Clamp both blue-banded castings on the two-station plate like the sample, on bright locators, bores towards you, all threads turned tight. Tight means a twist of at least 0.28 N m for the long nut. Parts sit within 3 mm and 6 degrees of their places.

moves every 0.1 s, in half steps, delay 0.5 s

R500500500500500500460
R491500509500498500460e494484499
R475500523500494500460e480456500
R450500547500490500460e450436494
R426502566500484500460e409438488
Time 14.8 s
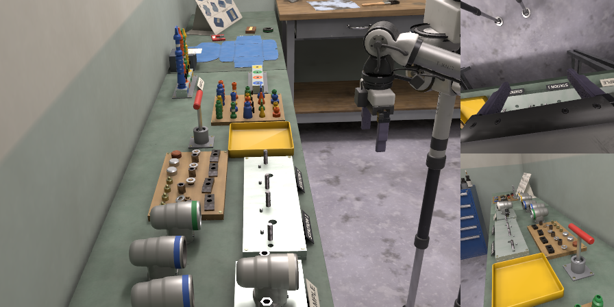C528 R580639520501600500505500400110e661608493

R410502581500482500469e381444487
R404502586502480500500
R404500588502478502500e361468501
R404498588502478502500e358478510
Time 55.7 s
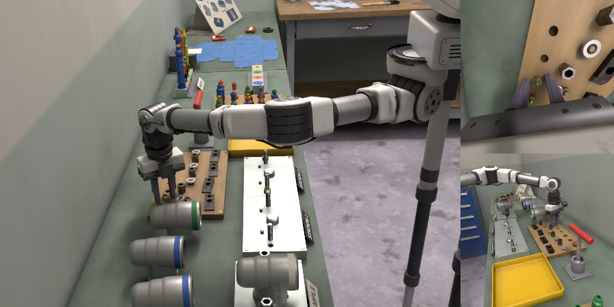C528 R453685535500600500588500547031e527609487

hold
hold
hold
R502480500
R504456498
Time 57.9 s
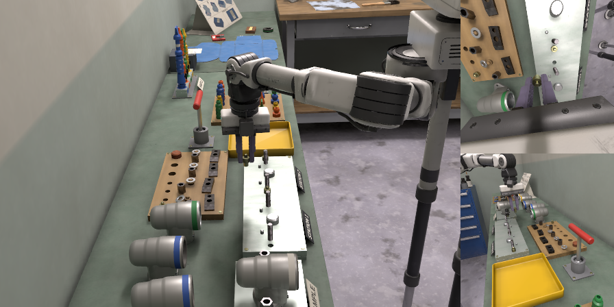C528 R514658526499600500600501501016e569590455

hold
R500500500
hold
R500502500
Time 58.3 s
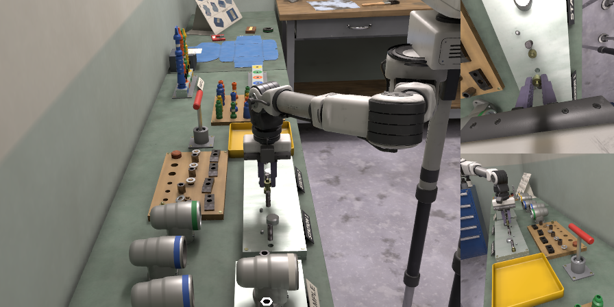C528 R519675525500600500600500497016e569597452

R498506500
R496512500
R496514500
R500516500
R500516500
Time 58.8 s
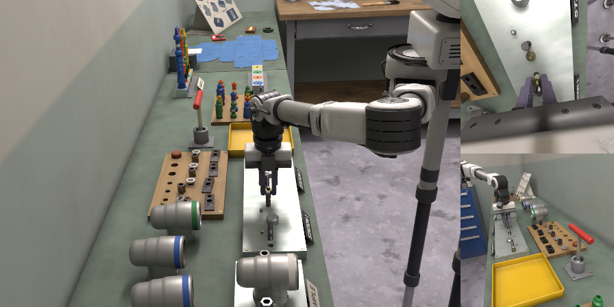C528 R519677525500600500600500497016e569598452

R500516500
R500514500
R500510500
hold
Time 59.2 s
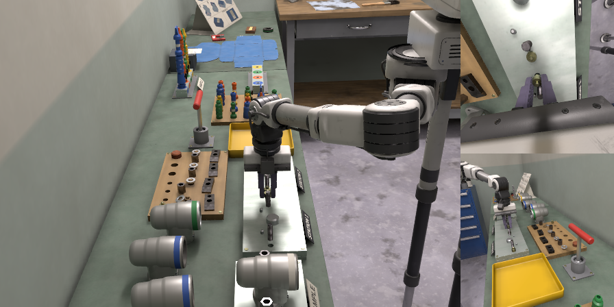C528 R519680525500600500600500497016e568600452

hold
R500500500500500500515
hold
hold
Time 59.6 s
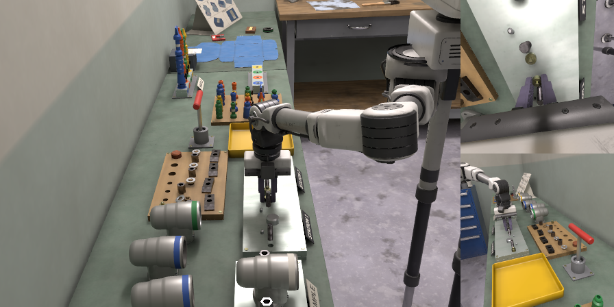C528 R519682525500600500600500497016e568601452

hold
R500496500
R500480500
R498458500
R484428500
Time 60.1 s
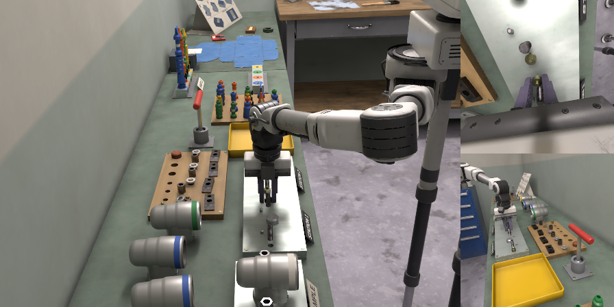C528 R519683525500600500600500497031e568601452

R464410500
R430418498
R401438499
R381464501
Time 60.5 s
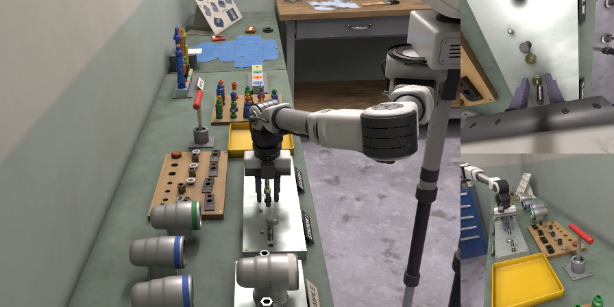C528 R519680525500600500600500497031e568599453

R375482500
R373498498
R371506498
R373516498500500502500
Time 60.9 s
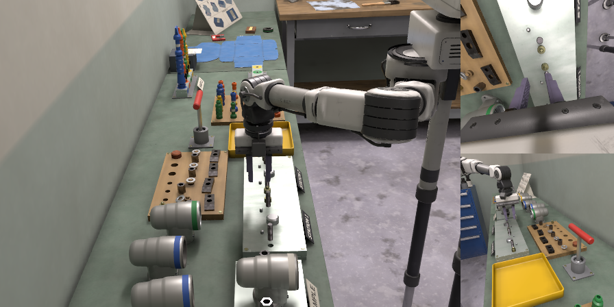C528 R508664525500600500600500497031e564592457

R375524498
R384540497
R400554499
R434560499
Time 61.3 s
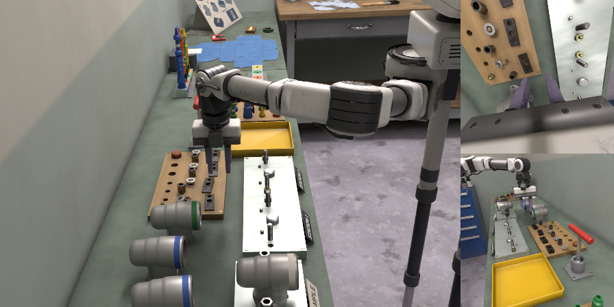C528 R483660525501600500600499497031e548595466

R468554498
R490532499
hold
hold
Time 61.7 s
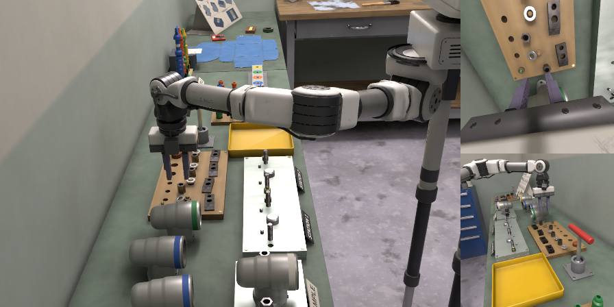C528 R456668525501600500600499497031e534602479

hold
R502512498
R502524498
R500536498
